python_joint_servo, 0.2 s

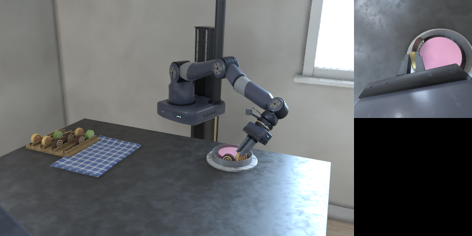R joints -75 82 22 137 -87 108, 371 589 812, 63 -30 -72, -43 -90 0, 14. Torso joints 448. Base. Camera 1459 1218 1376, -71 -63 -33, -67 74 1
arm.servo_j([-1.315, 1.428, 0.385, 2.391, -1.519, 1.877])
arm.gripper.move(0.014)
torso.move(0.448)
base.move(0.000, 0.000, 0.000)

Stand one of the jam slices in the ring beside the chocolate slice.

arm.servo_j([-1.314, 1.442, 0.384, 2.391, -1.510, 1.885])
